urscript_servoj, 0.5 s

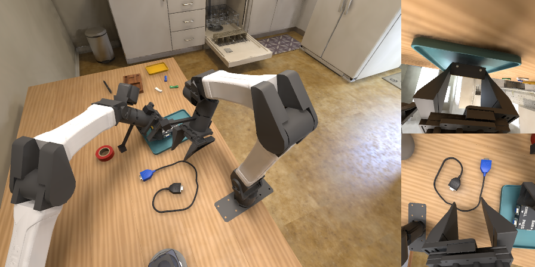R joints 4 -10 124 68 63 77, 255 -171 112, -8 46 -89, 96 26 5, 54. L joints 45 53 55 35 63 -34, 444 -157 28, 6 -69 -72, 100 6 3, 65. Camera -94 -40 641, 55 -33 -76, -51 -86 0
servoj([0.0634, -0.1659, 2.1726, 1.1902, 1.0922, 1.3450]) # right
rq_move(71) # right
servoj([0.7804, 0.9329, 0.9627, 0.6138, 1.1069, -0.5928]) # left
rq_move(34) # left

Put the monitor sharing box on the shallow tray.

servoj([0.7795, 0.9504, 0.9647, 0.6054, 1.1060, -0.5927]) # left
rq_move(0) # left
